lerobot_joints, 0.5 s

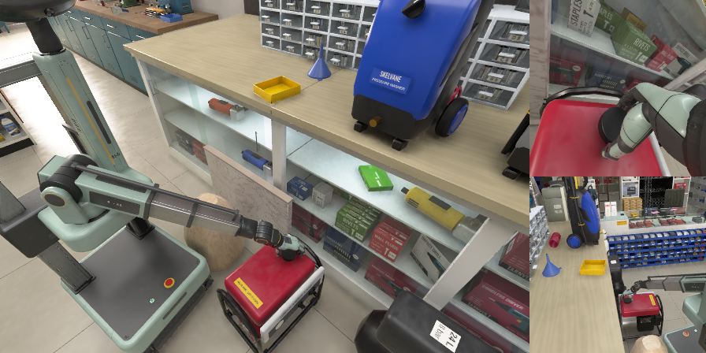R joints -32 65 126 147 17 -31 -25, 630 414 391, -1 0 -100, 70 72 -1, 78, tips 15 0 124, 21 93 125, 4 93 126, -13 94 122. Torso joints 368. Camera 948 -162 1437, -44 60 -67, 83 56 -4
{"j1.pos": -32.1, "j2.pos": 65.1, "j3.pos": 126.2, "j4.pos": 146.5, "j5.pos": 16.7, "j6.pos": -30.7, "j7.pos": -25.3, "grip.pos": 81, "thumb_x.pos": 15.2, "thumb_y.pos": 0.4, "thumb_z.pos": 124.5, "index_x.pos": 21.1, "index_y.pos": 93.3, "index_z.pos": 125.5, "middle_x.pos": 4.2, "middle_y.pos": 93.2, "middle_z.pos": 125.5, "ring_x.pos": -12.9, "ring_y.pos": 93.8, "ring_z.pos": 121.7, "t1.pos": 368.4}

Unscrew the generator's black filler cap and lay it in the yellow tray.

{"j1.pos": -41.1, "j2.pos": 65.7, "j3.pos": 132.4, "j4.pos": 152.1, "j5.pos": -38.0, "j6.pos": -44.8, "j7.pos": 69.0, "grip.pos": 81, "thumb_x.pos": 14.9, "thumb_y.pos": -0.2, "thumb_z.pos": 124.4, "index_x.pos": 21.1, "index_y.pos": 94.0, "index_z.pos": 125.5, "middle_x.pos": 4.2, "middle_y.pos": 93.0, "middle_z.pos": 125.5, "ring_x.pos": -12.9, "ring_y.pos": 94.0, "ring_z.pos": 121.7, "t1.pos": 368.4}
